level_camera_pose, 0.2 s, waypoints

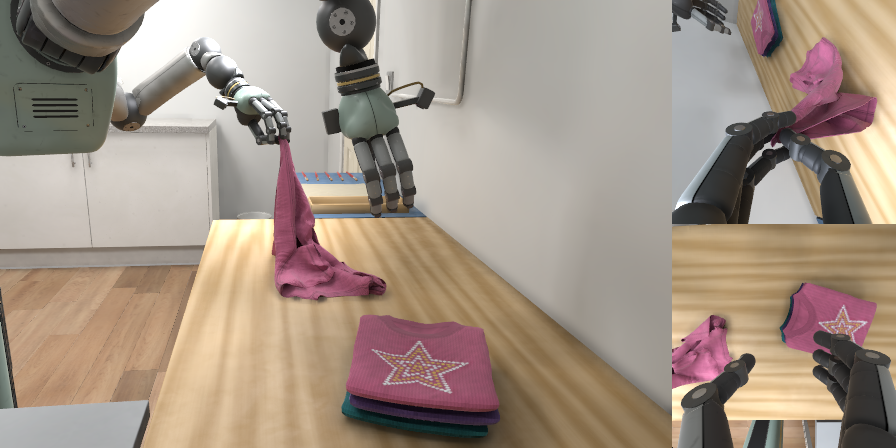R 70 153 724, 25 97 5, 19 1 -98, 66, tips 0 -43 145, 23 42 147, 0 41 146, -23 42 147. L -124 125 1153, 62 58 -54, -43 82 38, 0, tips 0 4 143, 23 4 143, 0 -14 149, -23 4 143. Base. Camera 398, 1 27 96, 100 -3 0
R518538431525597505519501402066t500500500i500500500m500500500r500500500 L469531538562558446457582538000t500500500i500500500m500500500r500500500 B500500500

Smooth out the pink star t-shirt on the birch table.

R518538431525597505519501402067 L467533538560558444458582540000t500487493m500518493r500499500
